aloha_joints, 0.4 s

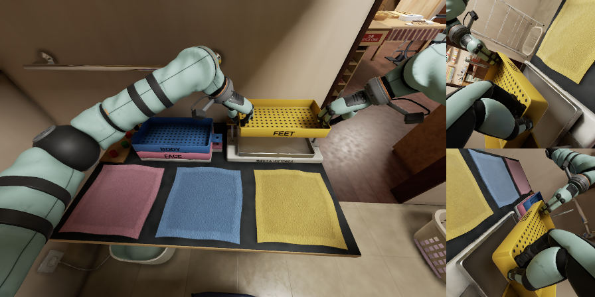R joints 86 77 -59 84 145 -77 -54, 615 -272 155, 29 2 -96, -1 100 2, 0, tips 13 34 104, 18 43 106, 4 44 105. L joints 92 37 -50 83 106 -82 -10, 612 -19 156, 30 2 -95, -1 100 2, 0, tips 14 -36 103, 19 -45 105, 5 -46 104. Torso joints 130. Base. Head 3 32. Camera 232 3 471, 66 5 -75, 5 -100 -2
[1.605, 0.644, -0.866, 1.457, 1.845, -1.423, -0.177, 0.00, 0.014, -0.036, 0.103, 0.019, -0.045, 0.105, 0.005, -0.046, 0.104, 1.495, 1.351, -1.031, 1.458, 2.531, -1.346, -0.936, 0.00, 0.013, 0.034, 0.104, 0.018, 0.043, 0.106, 0.004, 0.044, 0.105, 0.130, 0.000, 0.000, 0.000, 0.054, 0.559]

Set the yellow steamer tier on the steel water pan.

[1.524, 0.625, -0.881, 1.467, 1.763, -1.361, -0.219, 0.00, 0.018, -0.068, 0.083, 0.015, -0.020, 0.089, 0.004, -0.036, 0.099, 1.406, 1.327, -1.022, 1.469, 2.472, -1.264, -1.001, 0.00, 0.020, 0.068, 0.082, 0.015, 0.016, 0.089, 0.004, 0.032, 0.098, 0.130, 0.000, 0.000, 0.000, 0.054, 0.557]
